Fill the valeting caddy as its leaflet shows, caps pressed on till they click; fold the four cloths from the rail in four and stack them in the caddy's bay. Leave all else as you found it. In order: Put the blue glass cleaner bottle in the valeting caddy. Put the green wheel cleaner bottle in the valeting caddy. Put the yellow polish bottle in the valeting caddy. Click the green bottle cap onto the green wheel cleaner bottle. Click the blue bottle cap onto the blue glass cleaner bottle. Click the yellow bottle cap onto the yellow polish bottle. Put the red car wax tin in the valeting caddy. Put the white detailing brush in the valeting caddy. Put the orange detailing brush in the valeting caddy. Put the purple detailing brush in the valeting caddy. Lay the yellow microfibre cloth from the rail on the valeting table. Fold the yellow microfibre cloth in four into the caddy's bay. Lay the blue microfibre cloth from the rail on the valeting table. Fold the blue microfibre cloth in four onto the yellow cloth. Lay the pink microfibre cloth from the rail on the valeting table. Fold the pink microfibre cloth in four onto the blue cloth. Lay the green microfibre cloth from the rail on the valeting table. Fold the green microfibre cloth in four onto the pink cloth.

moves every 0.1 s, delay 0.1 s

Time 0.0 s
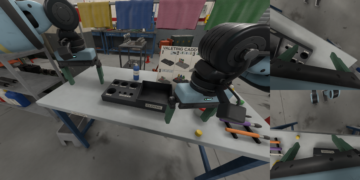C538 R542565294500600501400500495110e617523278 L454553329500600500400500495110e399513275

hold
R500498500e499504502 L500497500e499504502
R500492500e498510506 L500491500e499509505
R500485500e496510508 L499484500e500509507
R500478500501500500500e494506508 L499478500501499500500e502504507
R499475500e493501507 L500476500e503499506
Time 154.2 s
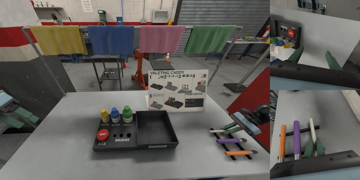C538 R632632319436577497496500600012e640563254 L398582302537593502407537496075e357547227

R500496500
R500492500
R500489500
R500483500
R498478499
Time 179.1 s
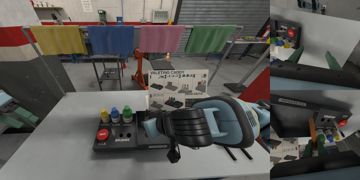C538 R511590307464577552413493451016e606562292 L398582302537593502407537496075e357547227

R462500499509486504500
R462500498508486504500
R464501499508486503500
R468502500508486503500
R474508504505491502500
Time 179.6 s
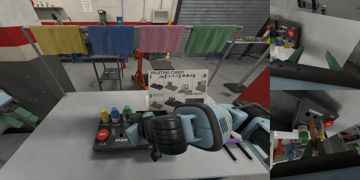C538 R491590307446566552429498429016e595566297 L398582302537593502407537496075e357547227

R479513507
R484515508
R488514508
R494513504
R498511502
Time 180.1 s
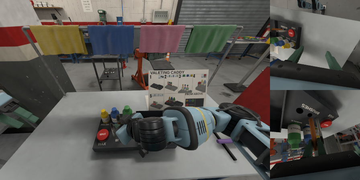C538 R481597310443564551433500426016e588571298 L398582302537593502407537496075e357547227

R500508500
R500505500
hold
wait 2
R501500500
R501501500
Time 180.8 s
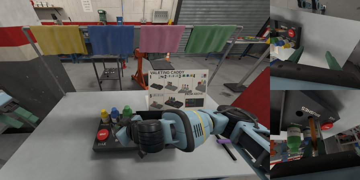C538 R481600310443564551433500426016e588573297 L398582302537593502407537496075e357547227

R501503500
R501504500
R500505500
R500506500
R500506500
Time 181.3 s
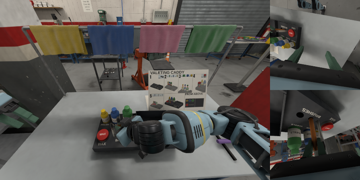C538 R482601311443564551433500426016e588574297 L398582302537593502407537496075e357547227

R500506500
R500505500
R500503500
hold
hold
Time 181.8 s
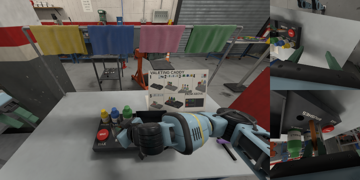C538 R482604311443564551433500426016e589576296 L398582302537593502407537496075e357547227

hold
R500502500
R500505500
R500509500
R500511500
R501512499
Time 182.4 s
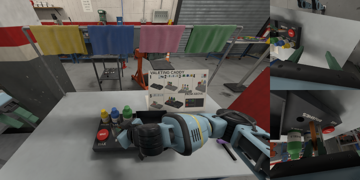C538 R482606311443564551433500426016e589577295 L398582302537593502407537496075e357547227

R500511500
R500509500
R500506500
hold
R500501500
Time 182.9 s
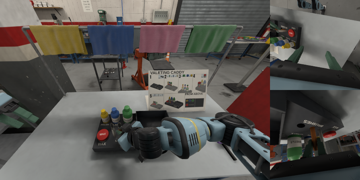C538 R482611311443564551433500426016e589580294 L398582302537593502407537496075e357547227

hold
hold
hold
R500501500500500500513
R500500500500500500515
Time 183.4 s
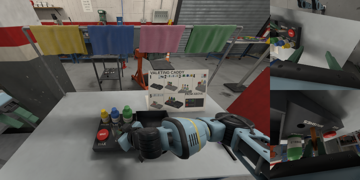C538 R482611311443564551433500426016e589580294 L398582302537593502407537496075e357547227

hold
hold
hold
hold
hold
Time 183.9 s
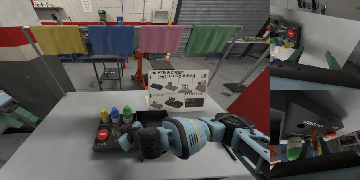C538 R482611311443564551433500426031e589580294 L398582302537593502407537496075e357547227

hold
hold
R502498498
R504495496
R507492494
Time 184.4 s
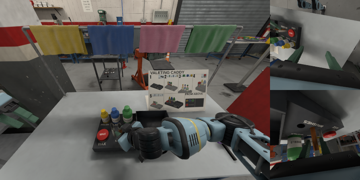C538 R482611310443564551433500426031e590580294 L398582302537593502407537496075e357547227

R510489491
R513486488
R515483487
R517484489499502499500e511487501
R520487491498504499500
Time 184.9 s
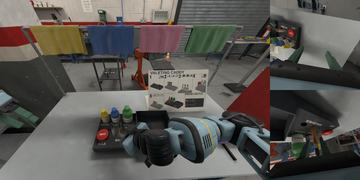C538 R488605305443564551433500426031e594577294 L398582302537593502407537496075e357547227

R524491496495508499500
R528495501492512498500
R530496503491514498500
R530497503491515498503
R530497503491515497500
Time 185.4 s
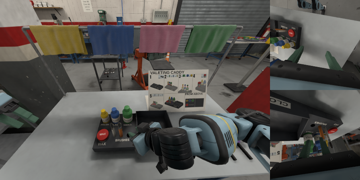C538 R501600303453571553422494438031e601572292 L398582302537593502407537496075e357547227

R530497503491514497500
R531496503491514498500
R531496503491515498500
R530497502491515497500
R529497502491514497500
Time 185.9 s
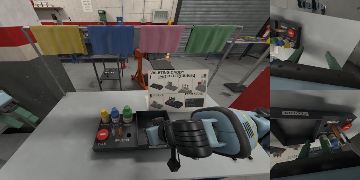C538 R518598305470581550408489463034e609568289 L398582302537593502407537496075e357547227

R530496502491514498500
R531496502491515498503
R530496502491515497500
R530496502491515497500
R529497501492514498500
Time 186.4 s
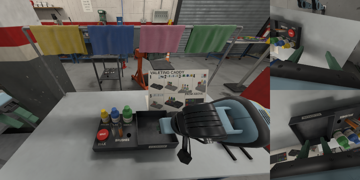C538 R534596305487590542401489491037e617563285 L398582302537593502407537496075e357547227

R530497501492514498500
R530496501491514498500
R530495501491514498500
R530496501491515497500
R529497500491515497500
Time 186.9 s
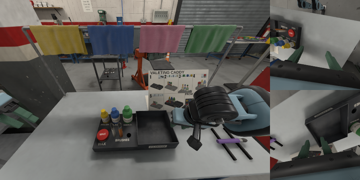C538 R550594306499596528402493519037e625560278 L398582302537593502407537496075e357547227

R529498500491514499500
R529499500492513502500
R529501500492514505500
R529503500493514507500
R528504500493513508500
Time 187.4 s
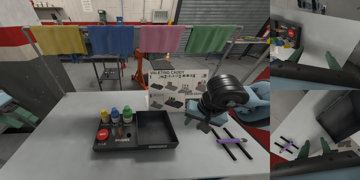C538 R566593306503599512410497544037e633557269 L398582302537593502407538496075e357547227

R528505499493513508500
R528505499493513508500
R528504500494513508500
R528504500494513508500
R528504500493513508500
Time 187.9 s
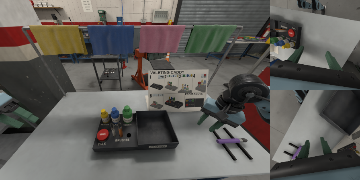C538 R581595306489599500425491566037e642555253 L398582302537593502407538496075e357547227

R528504500493513508500
R529504500493514507500
R528503500493514507500
R528503500493513508500
R528504501494513508500
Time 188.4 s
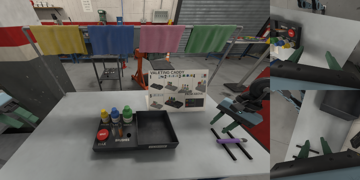C538 R596597306473596492445491583037e646552242 L398582302537593502407537496075e357547227

R528504501494513508500
R528504501493513508500
R528504501493513508500
R526505500493513508500
R525506500494513508500
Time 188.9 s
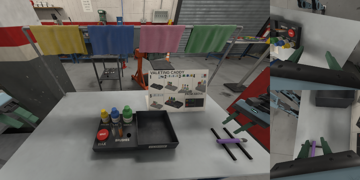C538 R611599306456589489468496595037e647550236 L398582302537593502407537496075e357547227

R524512500495511507500
R524518499497509506500
R523524498499508506500
R522526498500507506500
R520525498499506505500
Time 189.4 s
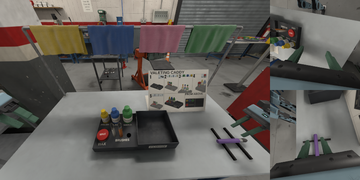C538 R625607306442581493487500599037e648550234 L398582302537593502407537496075e357547227

R517521499499505504500
R511515499500504503500
R507509499500502502500
R503504499500501501500
hold
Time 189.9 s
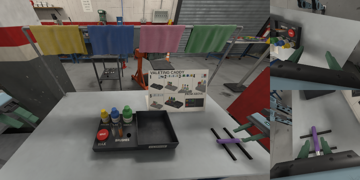C538 R632617305436577497496500600037e647553236 L398582302537593502407537496075e357547227

hold
hold
hold
R500502500
R500505500
R500510500
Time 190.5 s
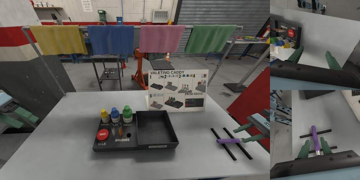C538 R633618305436577497496500600037e647553236 L398582302537593502407537496075e357547227

R501514500
R501518499
R501520499
R500519499
R500517499
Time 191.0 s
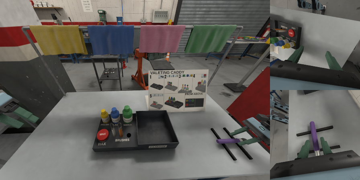C538 R633626305436576497496500600037e646556238 L398582302537593502407537496075e357547227

R501512500
R501507500
hold
hold
hold
R500500500500500500494
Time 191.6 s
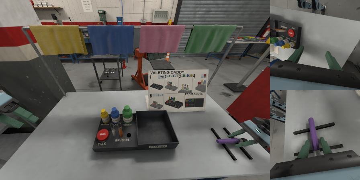C538 R633631305436577497496500600037e646558239 L398582302537593502407537496075e357547227

hold
R500500500500500500494
hold
R500500500500500500494
hold
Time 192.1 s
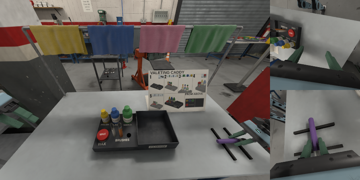C538 R633631305436577497496500600025e646558239 L398582302537593502407537496075e357547227

R500500500500500500494
hold
R500500500500500500494
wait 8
R500499500
R500496500
R500492500
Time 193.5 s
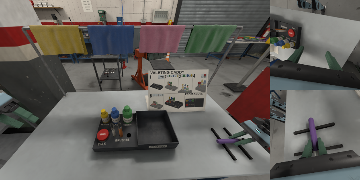C538 R633630305436577497496500600020e646558239 L398582302537593502407537496075e357547227

R499487500
R498481500
R497475501
R495469502
R493464502
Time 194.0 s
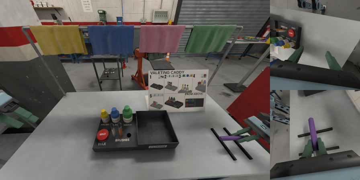C538 R632621305436577497496500600020e647555237 L398582302537593502407537496075e357547227

R490463502
R488466502500499500500
R486474501502495498500
R484482500505491495500
R479489500506489493500
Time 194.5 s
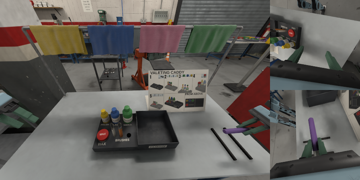C538 R626604306438578496491498600020e648549233 L398582302537593502407537496075e357547227

R477493500507487492500
R476495499507487492500
R476495499507487492500
R476495500507487492500
R476495500507487492500
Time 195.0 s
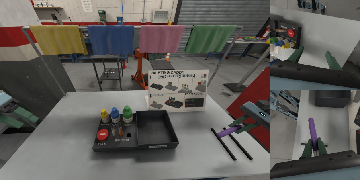C538 R613600305452588494467489594020e648548232 L398582302537593502407537496075e357547227

R476495500507487492500
R476495500507487492500
R477495501507487492500
R476495500507487492500
R476494500507487492500
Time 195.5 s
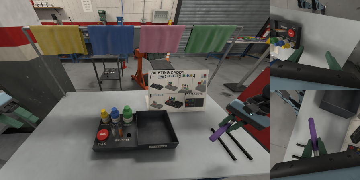C538 R601598306468595496444484581020e647550236 L398582302537593502407537496075e357547227

R476494501507487492500
R476495501507487492500
R476495501507487492500
R476494501507487492500e494504520
R476494501507487492500e493504521
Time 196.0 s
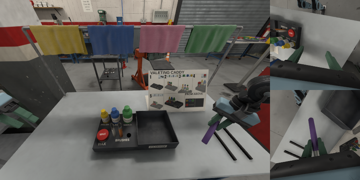C538 R588595306483599504423485562020e645554244 L398582302537593502407537496075e357547227

R476493501507487492500
R475494501507487492500
R475494501507487492500
R477494501506488492500
R486496501504492495500
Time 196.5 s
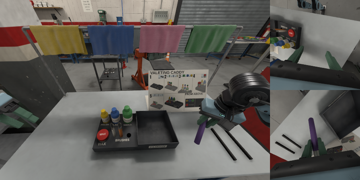C538 R574591306497599515409491540020e640557257 L398582302537593502407537496075e357547227

hold
hold
hold
R490498500503495497500
R479496501506489493500
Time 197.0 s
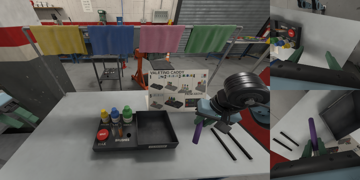C538 R572591307499599517407493535020e637558261 L398582302537593502407537496075e357547227

R473495501507487493500
R472496502508487496500e483498523
R470498501509486499500e489494517
R469500501509485502500e490497513
R468501501508485503500
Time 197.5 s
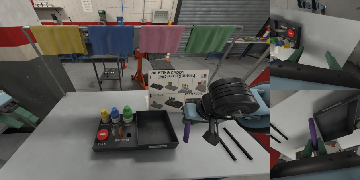C538 R557589307501595532401497511020e629558273 L398582302537593502407537496075e357547227

R468501501508486503500
R467501500508486503500
R467501500509485503500
R467501500509485504500
R467501501508485504500
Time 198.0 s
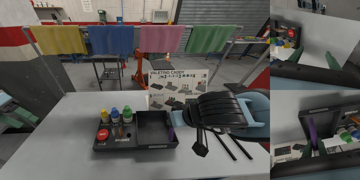C538 R539589308486588545402493483020e622561280 L398582302537593502407537496075e357547227

R467500502508486503500
R467500501508486503500
R467501500509485503500
R467501499509485503500
R468501498509486503500
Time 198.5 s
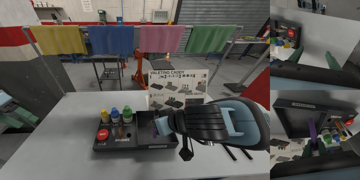C538 R522590308468579552411493456020e614566286 L398582302537593502407537496075e357547227

R468500498509486503500
R468500498509486503500
R468500498508485504500
R470501499508485503500
R472502500508487503500
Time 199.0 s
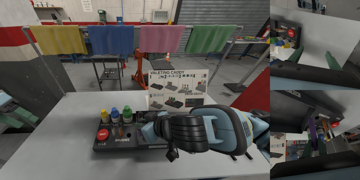C538 R504590307449569552426497433020e606571290 L398582302537593502407537496075e357547227

R476508504505492502500
R480513507
R485515508
R489514507
R494513504
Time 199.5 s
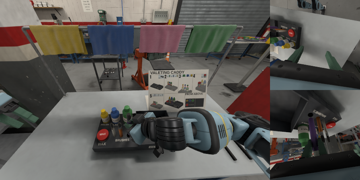C538 R493595310443564551433500426020e600576291 L398582302537593502407537496075e357547227

R498511502
R500508501
R500505500
hold
hold
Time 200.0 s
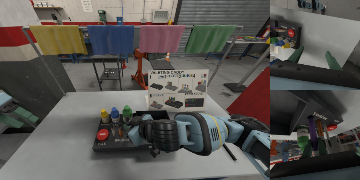C538 R492600311443564551433500426020e599579291 L398582302537593502407537496075e357547227

hold
R500501500
hold
R500503500
R500504501
R501505501
R501505500
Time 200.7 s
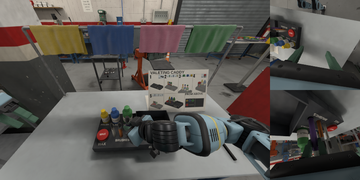C538 R492601311443564551433500426020e599579290 L398582302537593502407537496075e357547227

R500506499
R500506500
R500505500
R500503500
hold
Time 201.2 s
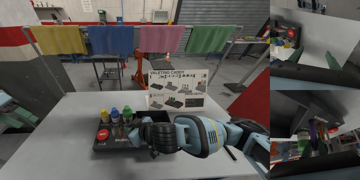C538 R492604311443564551433500426020e599581289 L398582302537593502407537496075e357547227

hold
hold
R500503500
R500505500
R500508500
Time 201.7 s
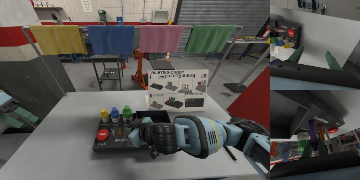C538 R492605311443564551433500426020e599581289 L398582302537593502407537496075e357547227

R500510500
R500512500
R500511499
R500509499
R500506500
